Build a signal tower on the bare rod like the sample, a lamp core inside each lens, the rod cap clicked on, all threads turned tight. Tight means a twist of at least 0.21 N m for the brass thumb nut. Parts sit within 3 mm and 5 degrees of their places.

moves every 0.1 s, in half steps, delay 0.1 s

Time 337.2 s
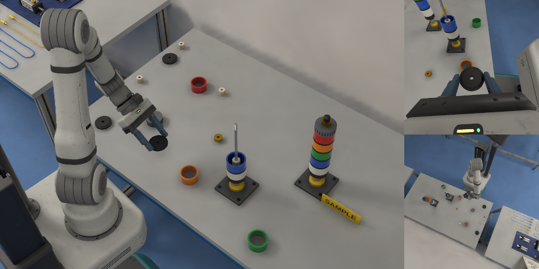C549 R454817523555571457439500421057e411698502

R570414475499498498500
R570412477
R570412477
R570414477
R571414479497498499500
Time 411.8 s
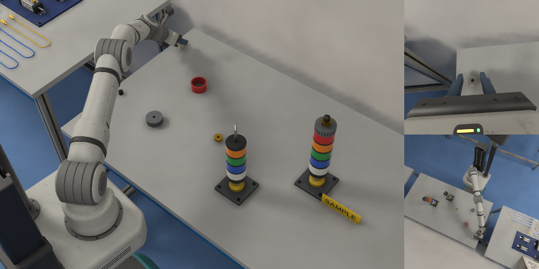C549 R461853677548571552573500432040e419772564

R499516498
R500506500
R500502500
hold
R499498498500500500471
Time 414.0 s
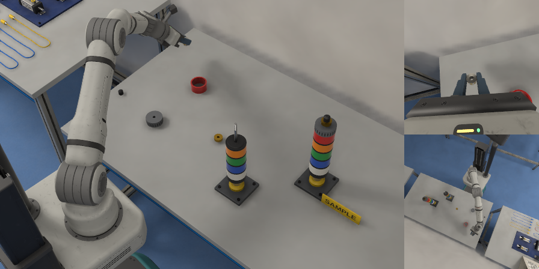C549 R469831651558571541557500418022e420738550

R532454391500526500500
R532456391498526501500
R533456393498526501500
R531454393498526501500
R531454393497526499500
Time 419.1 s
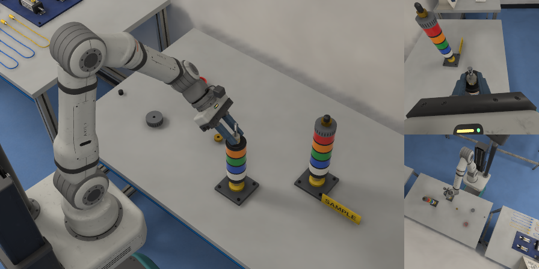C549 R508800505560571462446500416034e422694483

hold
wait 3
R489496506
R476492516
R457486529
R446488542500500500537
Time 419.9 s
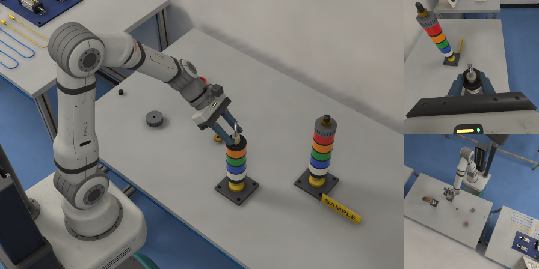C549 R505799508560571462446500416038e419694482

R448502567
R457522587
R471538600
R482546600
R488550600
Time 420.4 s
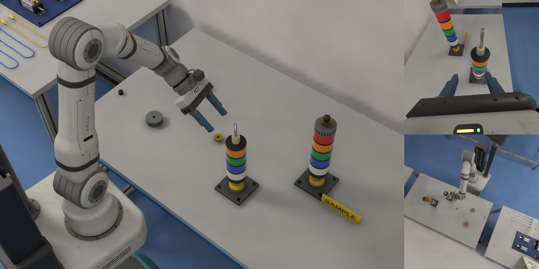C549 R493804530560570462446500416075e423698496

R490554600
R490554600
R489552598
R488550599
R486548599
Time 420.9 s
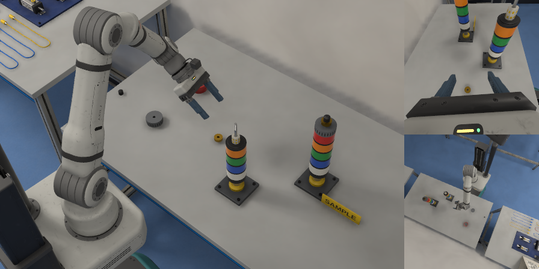C549 R491817554560570461446499416075e428710520

R484546600
R482546600
R482546600
R482546600
R480546601
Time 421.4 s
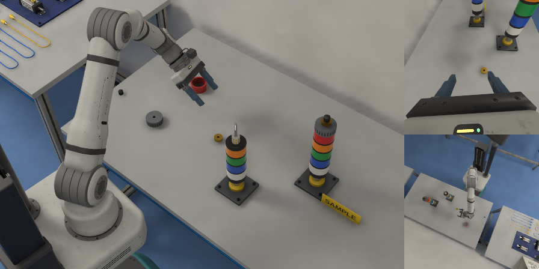C549 R486829580559571461446499416075e428726539

R480546601
R479546599
R479544599502500499500
R481540590
R485534576
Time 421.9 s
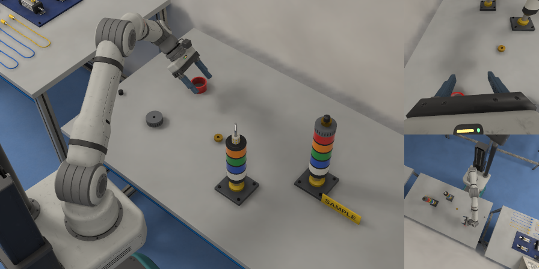C549 R481841606559571461446499416075e426749555

R489524558
R492516540
R495510525
R498506513
hold
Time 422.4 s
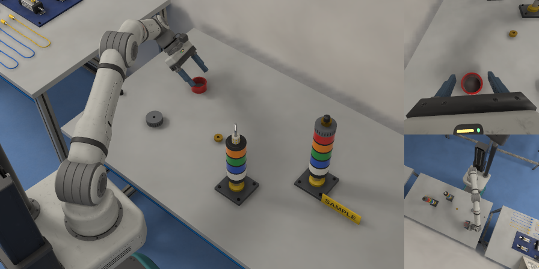C549 R478846618559571462446500416075e425761560

hold
R500498500
hold
R500502500
R499514498
R499526498
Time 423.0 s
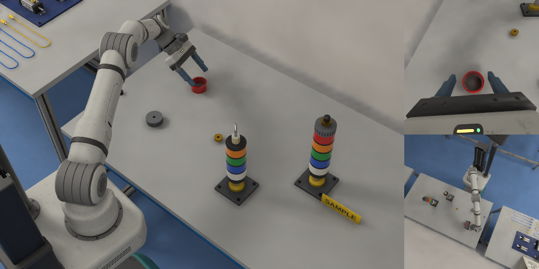C549 R478847618559571462446500416075e425762560

R499536498
R499538498
R499528498
R500516500
hold
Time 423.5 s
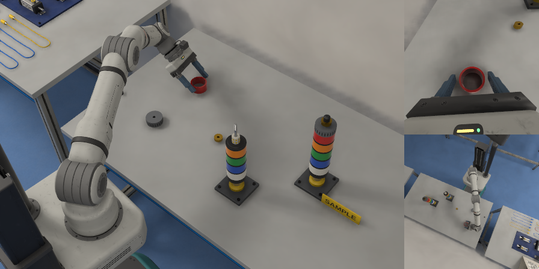C549 R478855618559571462446500416075e425766562

hold
hold
R499498498500500500470
hold
hold
hold
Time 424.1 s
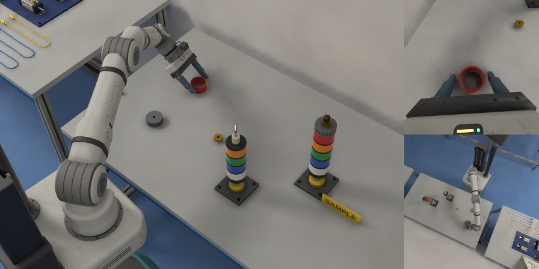C549 R478855618559571462446500416069e425766562

hold
hold
hold
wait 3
R500486500
R499470498
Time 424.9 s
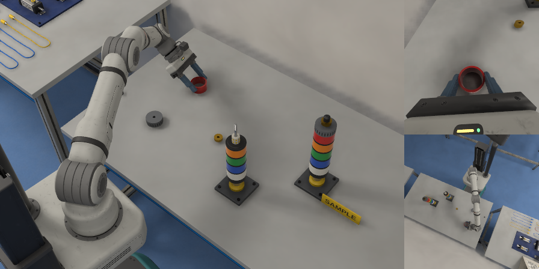C549 R478855618559571462446500416058e425766562

R504448486
R507432468
R514422445
R519422427
R523424415
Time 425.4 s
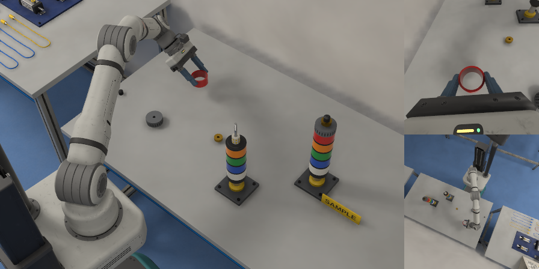C549 R481838608560571462446500416058e426746554

R524426410
R524428410
R524428410
R524426412
R522426413
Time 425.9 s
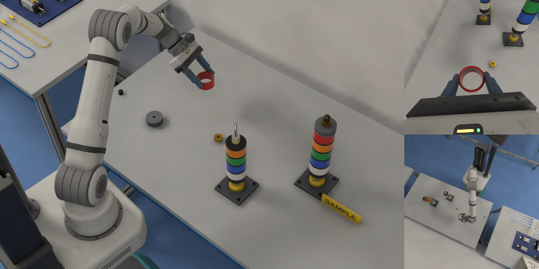C549 R487819585560571462446500416058e427722535

R522426413
R522426413
R524424412
R524426412
R524428412
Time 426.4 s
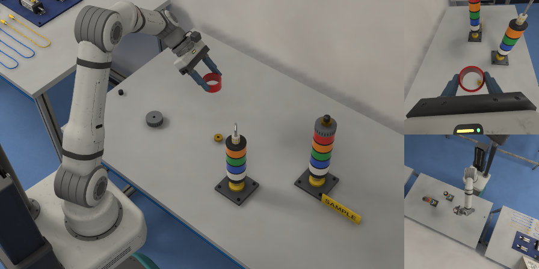C549 R493799562559571462446500416058e426705514

R524430410
R523432409
R524436406
R526442404
R527446401
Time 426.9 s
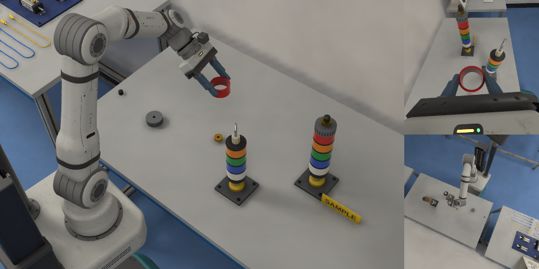C549 R500782538559571462446500416058e420696491

R528456398
R528466397
R524484404
R521498415
R515508436
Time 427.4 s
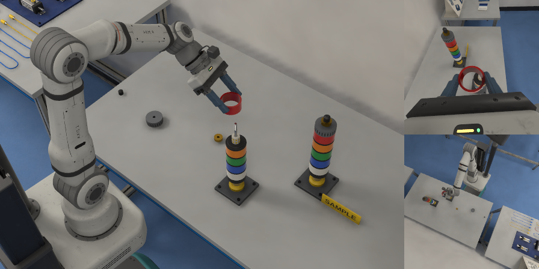C549 R507776512560571462446500416058e412692475

R511510456
R507508475
R504504486
hold
hold
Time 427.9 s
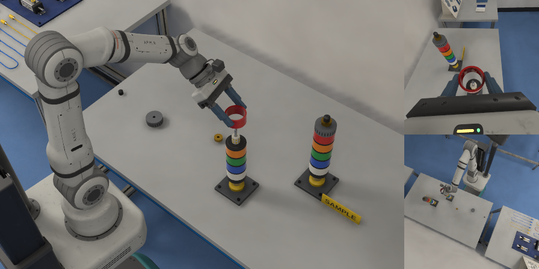C549 R508777505560571462446500416058e411692473

R500500500
hold
R500502500
R500514500
R500528500
R500538500
R500542500
R500554500
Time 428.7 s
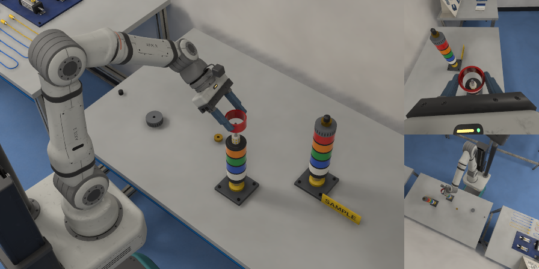C549 R508783505560571462446500416058e414692476

R500564500
R500560500
R498546501
R498530501
R500520500
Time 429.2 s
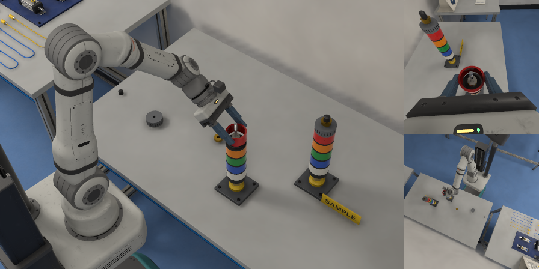C549 R508797505560570462446500416058e421694482

R500510500
R499506498
hold
hold
R500500500499500503515
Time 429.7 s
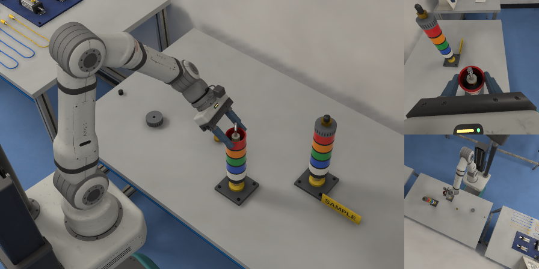C549 R508799505560571462446500416058e422694483

hold
R500502500500500500500
R500500500
hold
hold
hold
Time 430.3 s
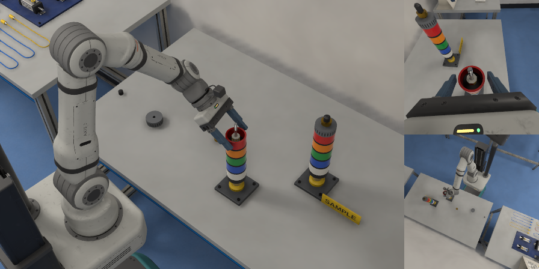C549 R508800505559571462446500416073e422694483

hold
R489496506
R477492514
R458488526
R445488539500500500503
R435502552
R430522562
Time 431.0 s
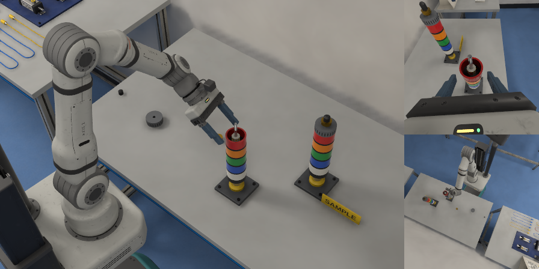C549 R499797512560571462446500416073e417694483

R434542569
R439552570
R442558569
R444560568
R445562570
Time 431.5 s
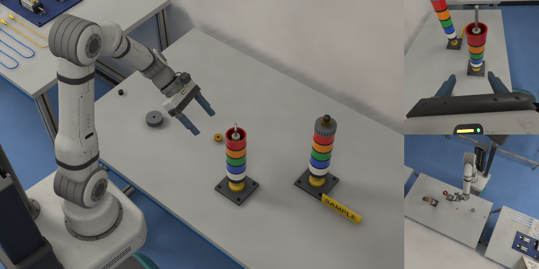C549 R482809530560570461446500416076e420698500

R443560571
R440558570
R440556570
R440554570
R439552572
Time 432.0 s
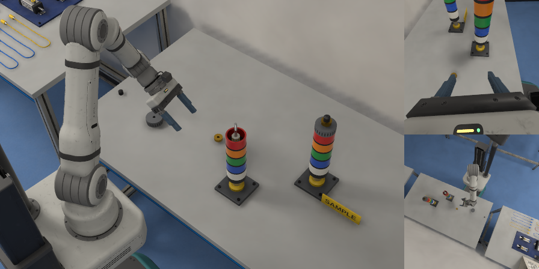C549 R467824548560570461446500416076e417708521

R439552570
R439552570
R439550570
R439548570
R442546563
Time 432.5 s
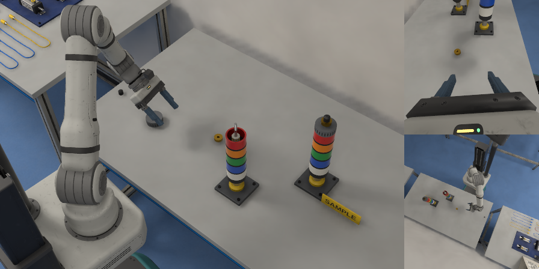C549 R450838567560570461446499416076e410721538

R450540554
R465530541
R476520529
R485510518
R490506509
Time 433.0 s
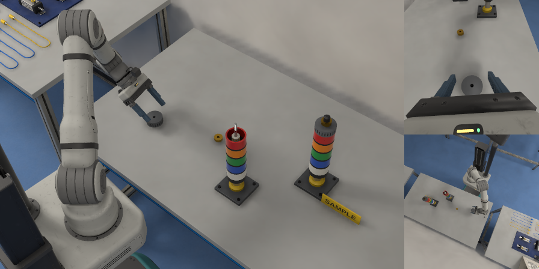C549 R440846578559570461446499416076e404729546

hold
hold
hold
R500512500
R500528500
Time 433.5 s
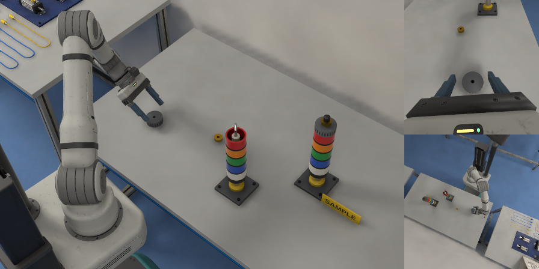C549 R440847579559571462446500416076e404730546

R500538500
R500538500
R500528500
R500518500
hold
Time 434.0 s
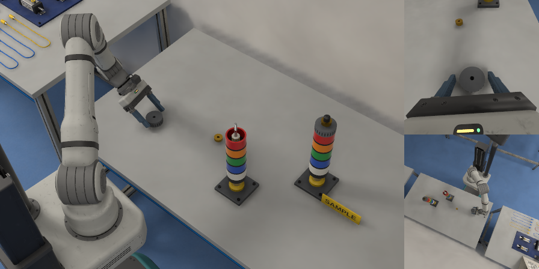C549 R440856579559571461446499416076e404736550

hold
R500498500500500500470
hold
hold
hold
hold
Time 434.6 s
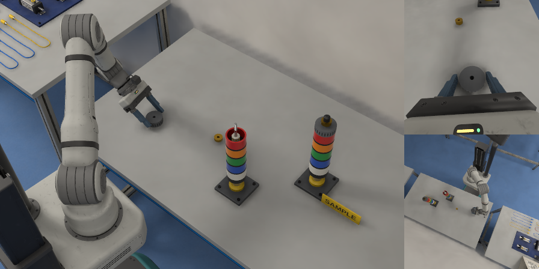C549 R440856579559571461446499416058e404736550

hold
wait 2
R500486500
R501470497
R509448489
R518432477
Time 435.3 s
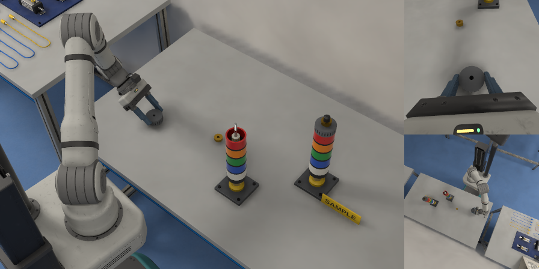C549 R440850578559571462446499416058e405732547

R533418464
R545412452
R553412443
R554416441
R554416441
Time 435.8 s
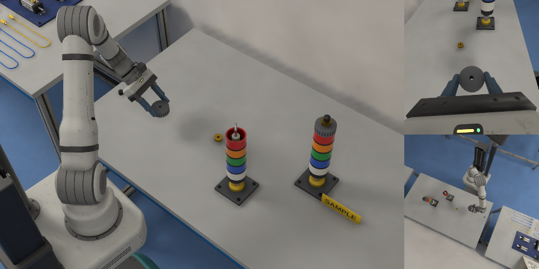C549 R450830567559571462446500416058e411714530

R554416441
R554418441
R556418440
R556418440
R556418440
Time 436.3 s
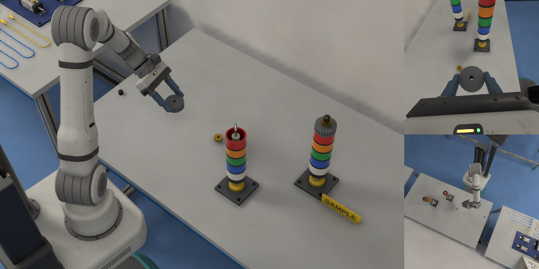C549 R465809552559571462446500416058e414700507

R556420438
R560422437
R561426434
R563430434
R564436431
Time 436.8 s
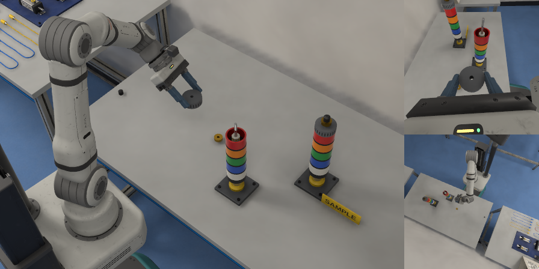C549 R480788535559571462446500416058e413694485

R567442428
R570452425
R574464424
R569482427
R560496437
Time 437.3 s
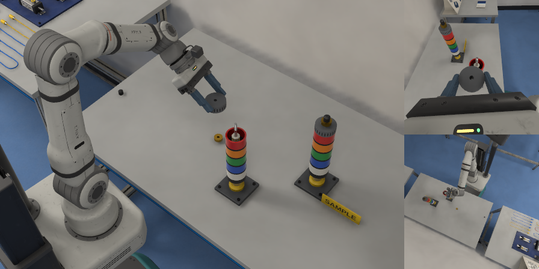C549 R499776515559571462446500416058e410692474

R544506454
R532510469
R520510483
R510506491
R503504497
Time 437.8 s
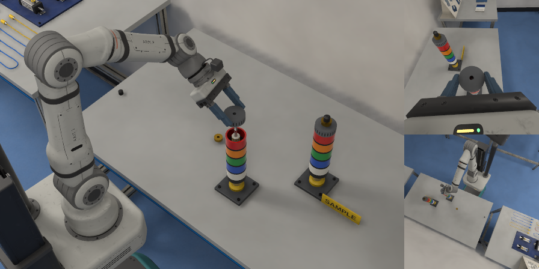C549 R508778506559571462446500416058e411692473

hold
hold
hold
R500504500
R500510500
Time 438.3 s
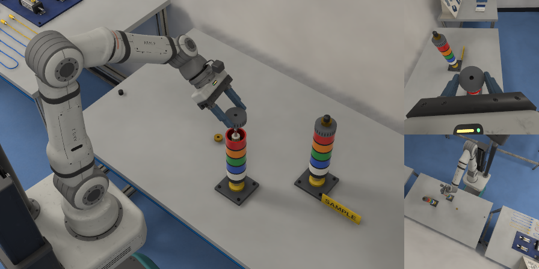C549 R508778505559571462446500416058e412692474

R500514500
R500514500
R500520500
R500528500
R500542500
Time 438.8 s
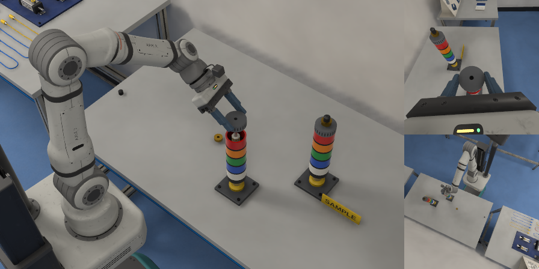C549 R508783505559571462446500416058e414692476

R500550500
R500544500
R500528500
R500516500
R500508500
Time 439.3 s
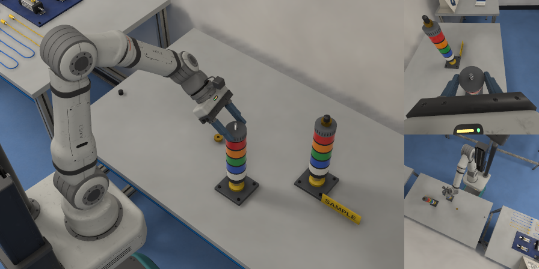C549 R508793505559571462446500416058e418693479

hold
R500500500
hold
hold
R500500500500500500515
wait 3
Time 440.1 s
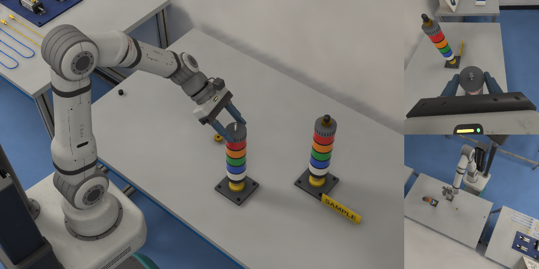C549 R508793505560571462446500416067e418693480

hold
R500500500
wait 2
R489496506
R476494516
R459494530503500503500
